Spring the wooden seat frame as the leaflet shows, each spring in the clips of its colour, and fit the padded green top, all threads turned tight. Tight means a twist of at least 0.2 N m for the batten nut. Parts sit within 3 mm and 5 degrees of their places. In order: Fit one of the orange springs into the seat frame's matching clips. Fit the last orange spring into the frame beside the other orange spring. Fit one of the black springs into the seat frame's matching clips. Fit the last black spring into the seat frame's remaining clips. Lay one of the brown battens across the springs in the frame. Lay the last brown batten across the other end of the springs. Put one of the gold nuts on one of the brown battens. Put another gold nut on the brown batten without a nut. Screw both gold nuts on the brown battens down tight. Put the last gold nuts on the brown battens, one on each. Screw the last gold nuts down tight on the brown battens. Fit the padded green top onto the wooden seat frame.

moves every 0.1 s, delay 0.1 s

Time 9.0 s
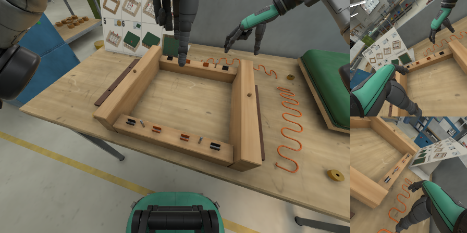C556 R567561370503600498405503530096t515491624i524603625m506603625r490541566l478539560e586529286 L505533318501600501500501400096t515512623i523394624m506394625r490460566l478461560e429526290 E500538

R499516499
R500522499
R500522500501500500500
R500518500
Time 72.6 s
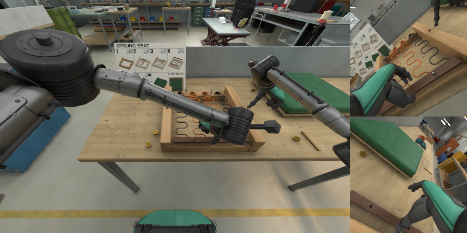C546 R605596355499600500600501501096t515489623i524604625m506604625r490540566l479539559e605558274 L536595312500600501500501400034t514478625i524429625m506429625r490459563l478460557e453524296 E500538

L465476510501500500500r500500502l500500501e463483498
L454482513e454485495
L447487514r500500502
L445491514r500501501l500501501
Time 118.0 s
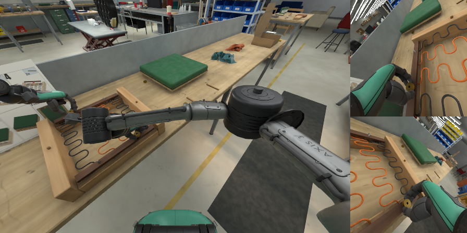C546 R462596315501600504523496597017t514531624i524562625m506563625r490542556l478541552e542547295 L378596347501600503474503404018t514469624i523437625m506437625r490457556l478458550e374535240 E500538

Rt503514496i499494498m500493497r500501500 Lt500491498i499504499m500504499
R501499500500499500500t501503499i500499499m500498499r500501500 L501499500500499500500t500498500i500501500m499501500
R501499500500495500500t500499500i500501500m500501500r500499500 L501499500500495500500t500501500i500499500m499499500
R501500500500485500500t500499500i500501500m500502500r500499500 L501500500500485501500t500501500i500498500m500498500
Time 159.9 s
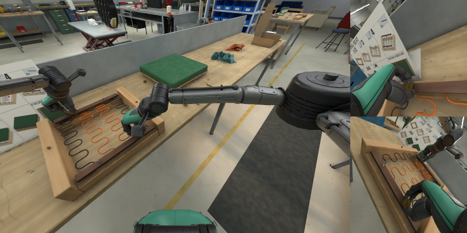C546 R463597316497600502409496542016t513532624i524564626m506562626r490541558l479540552e570540296 L378596348496600501591503460015t516468624i524439625m506436625r490459558l478459553e379530255 E500538

Rt506523492i498487496m500488495l500501499 L500501500501510500500t501474490m500515494
Rt506522492i498488496m500489495r500501499 Lt500474490i498511496r499499499
Rt507522492r500501499l500501499 Lt499475490r499499499
Lm499514494r499498499
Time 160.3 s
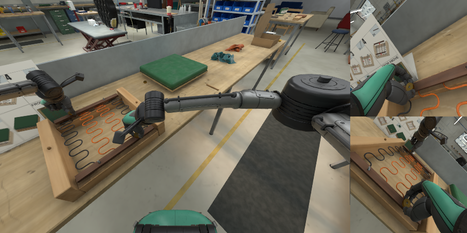C546 R463597316497600503418496557016t513532624i524563625m507562625r490542557l478541551e569541296 L378597348496600502584504447016t517468624i524439625m507436625r490458556l478458551e378530252 E500538

R499500501500506499500 L500501500500505500500
R499500501500513500500t507523491r500501499 L500501500500512500500
R499500501500517500500 L500501500500516499500
R499500501500518500500t506525491i498487495e490500502 L499501500500517499500t499474489m499515493
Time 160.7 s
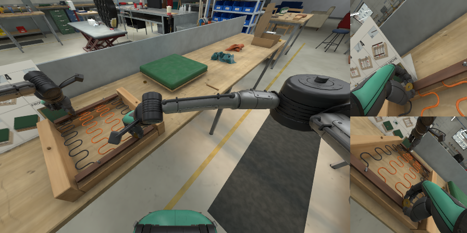C546 R463597316497600503423496564016t514531624i524563625m507562625r490542556l478542551e568541297 L378597348496600502580504440015t516468624i524439624m506436625r490457556l478458551e377531250 E500538

R499500501500518500500 L499501500500517500500
R499500501500518500500t507526490m499489495 L499501500500517500500
R499500501500513499500 L499501500500513500500t499472488i498512496m500516493
R499500501500506499500
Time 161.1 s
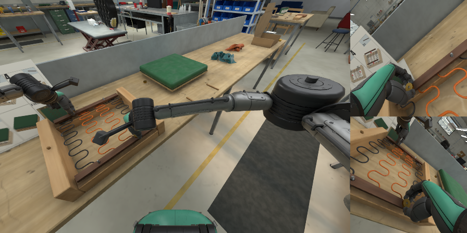C546 R463597316497600503442496581016t512531624i525562625m507562625r490543556l478542551e564542297 L378596348497600502563504422015t517468624i524440624m505437625r490457556l478458551e375532245 E500538

hold
R500500501t510526490i497488496m499488495 Lt497472489
hold
R500500501500506500500 L499501500500505499500t496473489i497511496m500514494
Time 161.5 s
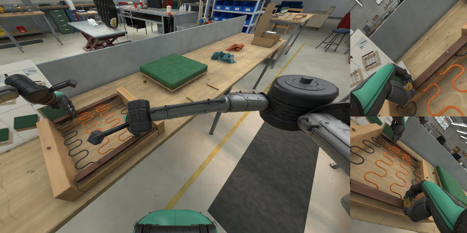C546 R462597316498600503446496584015t512531624i525562625m506562625r490543556l478542551e562542297 L378596348497600503559504419014t518468624i524440625m505437625r490457556l478458551e375533244 E500538

R499500501500513500500 L499501500500512499500
R499500501500517500500 L499501500500517500500t495475489i498510496
R499500501500518500500e484500501 L499501500500518500500
R499500501500518500500 L499501500500518500500
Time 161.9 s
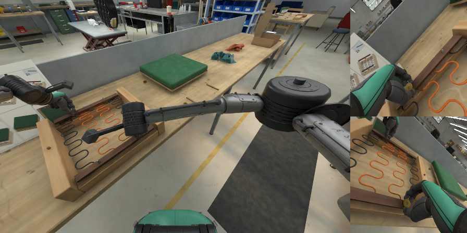C546 R463597316498600503461496592016t512531624i524562625m506562625r490543556l478542551e558543297 L378596348498600503544503410014t518468624i523439625m505437625r490457556l478458551e374534241 E500538

R499500501500518500500t511526490 L499501500500517500500t494474489i498511496m501514494
R499500501500513499500 L499501500500513500500
Lt494473488m501515493
R499500501500502500500t513525491m500490496
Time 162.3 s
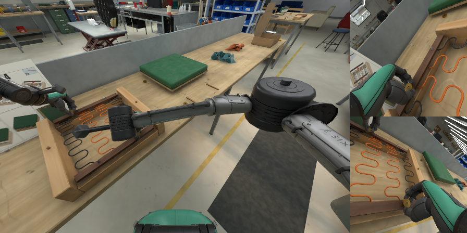C546 R463597316500600504480496598015t512531624i525562625m506561625r490543555l478542551e553543297 L378596348498600503524503403013t518467624i523441624m506436625r490457556l478458551e373534239 E500538

Lt493474489
hold
R498500501500507500500t513524491m500492496 L498500500500507499500
R498500501500516500500 L497500499500516499500t493474489i499508497
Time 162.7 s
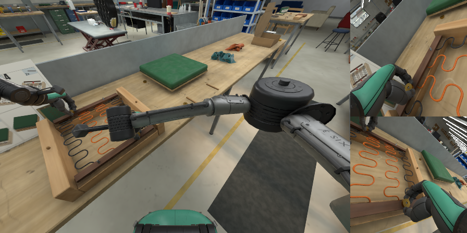C546 R463597316499600504481496598015t512531624i525562625m506560625r490543555l478542551e553543297 L378596348498600503524503403014t518467624i523441624m507436625r490457556l478458551e373534239 E500538

R497500500500516500500t513523492m500494497 L497501499500522500500
L498501500500524500500
Rt514523492i496487495 L499500500500518500500t492475489m499516493
L498500500500509500500i499505499m499517493
